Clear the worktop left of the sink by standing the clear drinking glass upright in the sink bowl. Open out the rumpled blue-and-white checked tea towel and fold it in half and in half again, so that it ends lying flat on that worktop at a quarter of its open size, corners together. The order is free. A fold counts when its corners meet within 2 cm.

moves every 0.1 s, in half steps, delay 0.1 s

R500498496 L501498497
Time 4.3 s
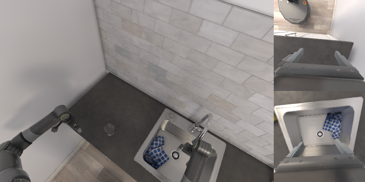C556 R592729290500600500417500556110e560694227 L409736335500600500417500556110e358689282

R494502501501508502500 L518502496504502496500
R484508508501522506500 L545506496511506490500
R477510512503532510500 L561510497514508488500
R477510512505534511500 L567510496514510488500
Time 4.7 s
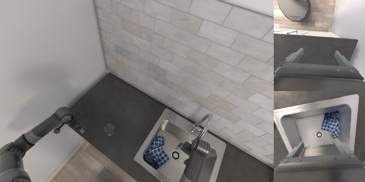C556 R589730292497600501424497565110e559694228 L416738335505600505419501558110e360692281

R476512510505532511500 L567510496514510488500
R476512510504532509500 L567510496515510486500
R477510512504532509500 L565510497515510486500
R476508514504532509500 L564510495514508488500
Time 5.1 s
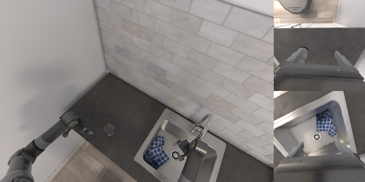C556 R584733295490599506443490582110e557695228 L431740335515598515424502565110e369703277

R475510512504532512500 L565510497514508488500
R477512512503532514500 L565508497515510486500
R478512513503532516500 L565508497515510486500
R478510513504532518500 L566510494513510487500
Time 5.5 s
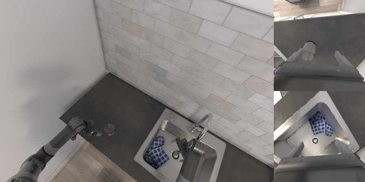C556 R579735299483598511467484593110e556696228 L445743335526593525429501570110e380712271

R477510512503532519500 L566508494514510488500
R478510513500532518500 L564508495516508488500
R478510513499530516500 L547506497511506490500
R478508513498530514500 L519502497
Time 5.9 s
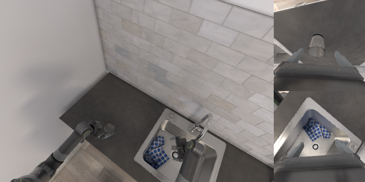C556 R574738302473595517493480598110e555697228 L460745334536587532434500575110e392720264

R476508514495532513500
R474508515495532516500
R476508514495530516500 L498498496
R478510513493530517500
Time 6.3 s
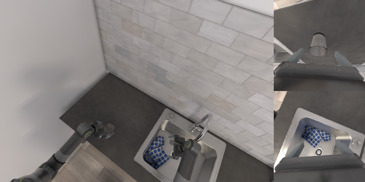C556 R568740306467592521519485597110e554697229 L461746334537587533434500575110e394720263

R478510515493530517500
R478510515495530516500
R478508515498532514500
R478508513499532512500 L499498498502500499500
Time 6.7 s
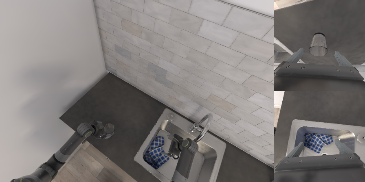C556 R564743310461588525543494590110e552696230 L461746334537587533434500575110e394721263

R478508513499532512500
R479510512499532512500
R485506510500524509500
hold
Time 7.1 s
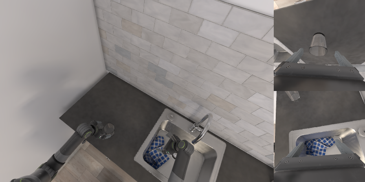C556 R559745314460585534564499577110e549699229 L461745334538586533434500575110e394721263

hold
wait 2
R500498496
R501498493 L499496494
R501496493
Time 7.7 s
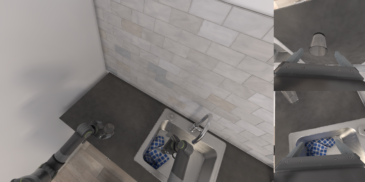C556 R559745314460585535566500575110e548700229 L461745334538587533434500575110e394721263

hold
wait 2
L501498497
hold
Re503502505 Le504508509
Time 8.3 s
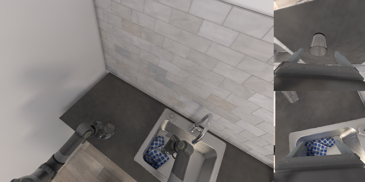C556 R559745314460585535566500576110e548700228 L461745334538587533434500575110e394721263

Re504510504 Le503512514
Re504512504 Le502514517
Re505514506 Le502516517
R498496496e505518506 L501496497e501520520
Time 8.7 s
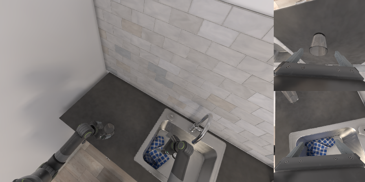C556 R559745314460585535566500575110e549703228 L461745334538587533434500575110e394723264

R498496496e505520506 Le501522524
Re508522507 Le499524525
Re508524507 Le500526527
Re509526509 Le499526530
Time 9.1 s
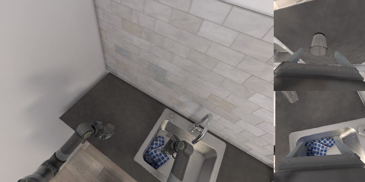C556 R559745314460585535566500576110e549709229 L461745334538587533434500575110e393728268

Re509526509 Le500528531
Re509526509 Le501526533
Re510524511 Le501526533
Re512524510 Le501524533
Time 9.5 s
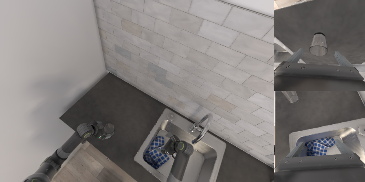C556 R559745314460585535566500575110e550716229 L461745334538587533434500575110e392734274

Re512524510 Le502522535
Re512524510 Le502522535
Re512522512 Le502520535
Re511520513 Le502520535
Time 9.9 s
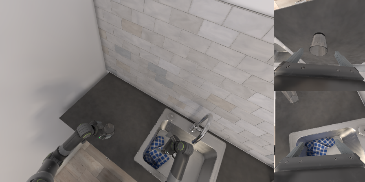C556 R559745314460585535566500576110e552723231 L461745334538586533434500575110e391739281

Re511520513 Le504518536
Re511520513 Le503518534
R501498497e511520513 L499498498e503516534
Re511518513 Le503516534
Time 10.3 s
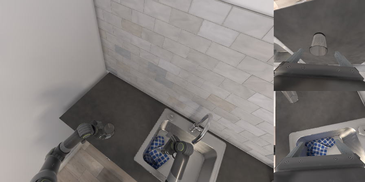C556 R559745314460585535566500576110e554729233 L461745334538587533434500575110e390743288

Re510516511 Le505514529
Re508510507 L501498497e506510522
R500500496e505508506 Le505508515
Re505506506 Le506508513
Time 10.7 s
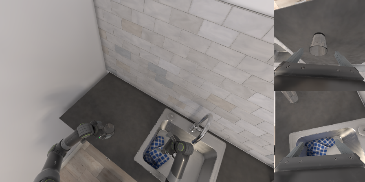C556 R559745314460585535566500576110e556733235 L461745334538587533434500575110e390746294

hold
hold
hold
hold
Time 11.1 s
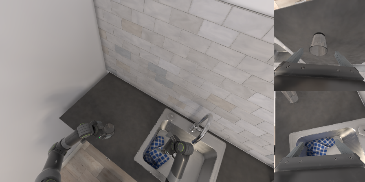C556 R559745314460585535566500576110e556734235 L461745334538587533434500575110e390746296

L510522502
L521544507
L522546509
L519538511
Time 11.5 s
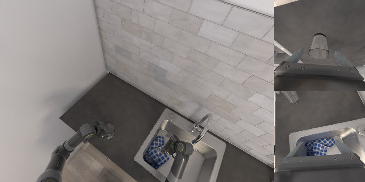C556 R559745314460585535566500576110e556734235 L464751335538587533434500575110e394751292

L516536510
L516536510
L516536510
L516534510
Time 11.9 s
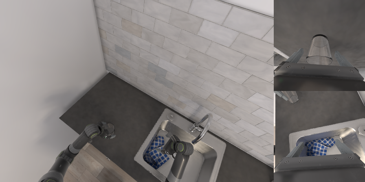C556 R559745314460585535566500576110e556734235 L467760338538587533434500575110e400757286

L510520506
hold
hold
L500496496500500500460
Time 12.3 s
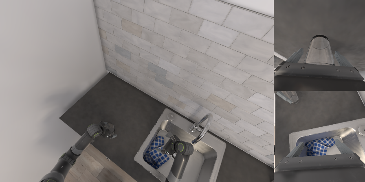C556 R559745314460585535566500576110e556734235 L469764340538587533434500575110e403759284

L500498496500500500460
L501498497500500500460
hold
L499498498500500500460
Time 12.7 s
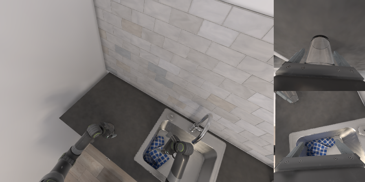C556 R559745314460585535566500576110e556734235 L469764340538587533434500575093e403759284

L499498498500500500469
hold
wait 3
L501472497
L505446497
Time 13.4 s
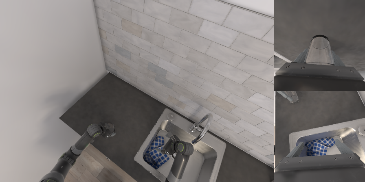C556 R559745314460585535566500576110e556734235 L469764340538587533434500575078e403759284

L530444498
L559456498
L583474497
L598490496
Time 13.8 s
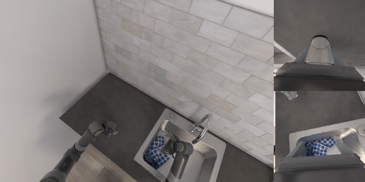C556 R558745314460585535566500576110e556734235 L476754340538587533434500575078e413756290

L601498497
L601498497
L598498496
L598498496
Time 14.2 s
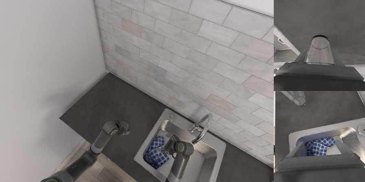C556 R559745314460585535566500576110e556734235 L498753340537587533434500575078e440756285

L599498498
L598500499
L589508499
L573518500
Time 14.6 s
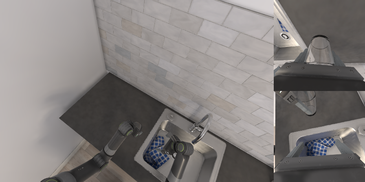C556 R559745314460585535566500576110e556734235 L520754340537587533434500575078e459750281

L540532500
L511540499
L497536499
L496522500
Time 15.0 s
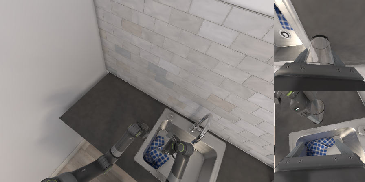C556 R559745313460585535566500576110e556734235 L531761341537587533434500575078e464749278

L495510498
L497504499500500500533
L497502499
hold
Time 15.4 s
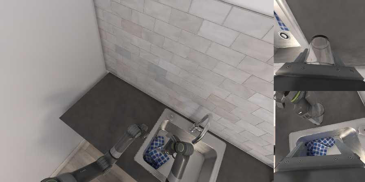C556 R559745313460585535566500576110e556734235 L531764341538587533434500575078e463750277

hold
hold
hold
hold
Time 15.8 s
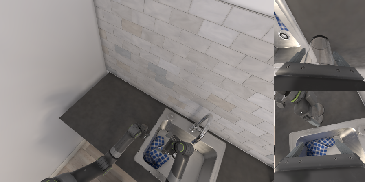C556 R559745314460585535566500576110e556734235 L531764341537587533434500575105e463750277

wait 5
L497498499
hold
L497498499
hold
hold
L486470489
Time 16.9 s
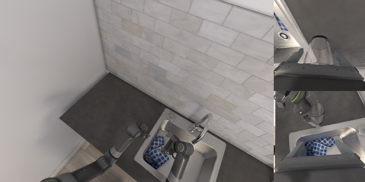C556 R559745313460585535566500576110e556734235 L531764341537587533434500575110e463750277

R492496502499500498500 L474442479
R467488523491500491500 L466434477
R440478545484500481500 L461436484500500500494
R426474554480502477500 L447438502499494498500
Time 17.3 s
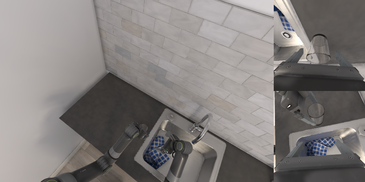C556 R556744316462587532566500575110e553732238 L527754337538587533434500575110e463750277

R425476555480502477500 L433438518497488495486
R432484552484500481500 L423444529498484492500
R440496545488500486500 L418450538500482487479
R448514539 L419452540501484484500
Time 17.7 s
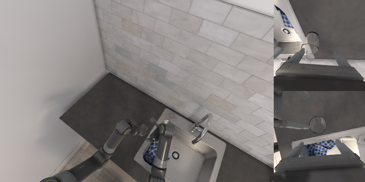C556 R540740328477596519566500575110e538720253 L513741341538585535428503570096e456748287

R454524534 L419452540501484484493
R473518518 L420452542499484489500
R490504503 L420452542498484492492
L421452539498482496500
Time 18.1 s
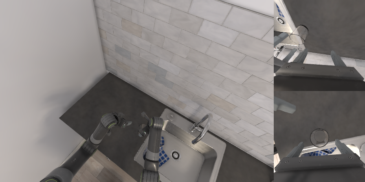C556 R531744336481597517566500575110e531714257 L494731350542581541421511560082e435744302

L421452539497482499493
L421450539496482497500
L425454537496484497500
L452472521497490499500
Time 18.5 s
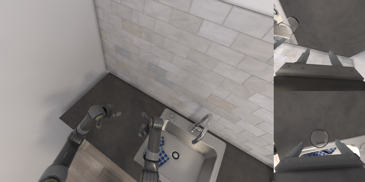C556 R531744336480597517566500575110e531714257 L476720360539581545414515548067e414733314

L487490504
hold
hold
hold
